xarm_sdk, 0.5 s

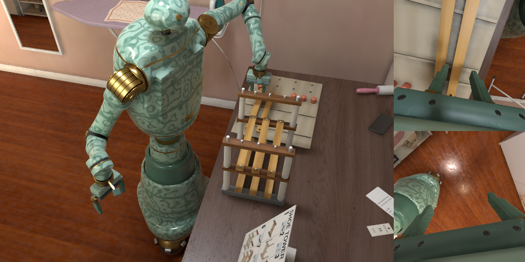R 139 -479 120, 0 0 -100, 0 -100 0, 110. L 265 399 122, 0 0 -100, -96 -29 0, 44. Base. Camera 942 -946 1305, -45 56 -70, 80 60 -3
right.set_servo_cartesian([138.8, -478.8, 120.4, -180.0, 0.0, 0.0])
right.set_gripper_position(850)
left.set_servo_cartesian([265.1, 398.5, 121.9, -179.9, 0.2, -73.3])
left.set_gripper_position(340)
base.move(0.0, 0.0, 0.0)

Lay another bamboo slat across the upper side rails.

right.set_servo_cartesian([138.9, -478.9, 120.3, -180.0, 0.0, 0.0])
left.set_servo_cartesian([266.1, 396.4, 76.2, -180.1, -0.2, -72.9])
base.move(0.0, 0.1, 0.0)
